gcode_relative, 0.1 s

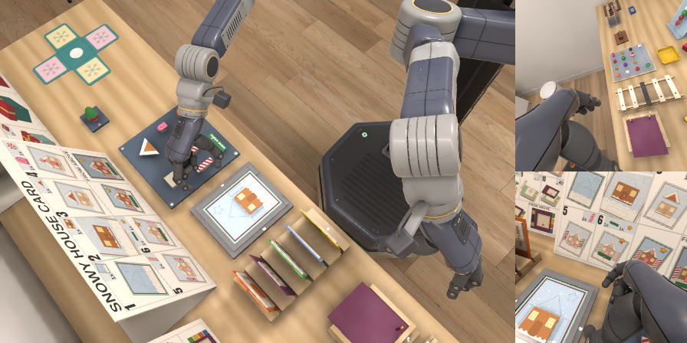R 616 -235 70, 3 49 -87, 100 -6 0, 42, tips 15 7 120, 15 85 120, 6 43 75, -10 40 66, -22 39 59. L 554 195 276, 19 -12 -98, 20 -97 16, 96, tips 15 12 123, 21 -106 124, 4 -106 125, -13 -107 122, -28 -104 102. Camera 812 142 922, -30 -32 -90, -68 73 -3

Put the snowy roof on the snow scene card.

T1 G91 G1 X2.5 Y-14.7 Z0.6 A-2.2 B0.0 C-0.5 S27.5
T1 M100 (thumb) -0.2 2.8 -0.7
T1 M100 (index) -0.1 -2.6 0.2
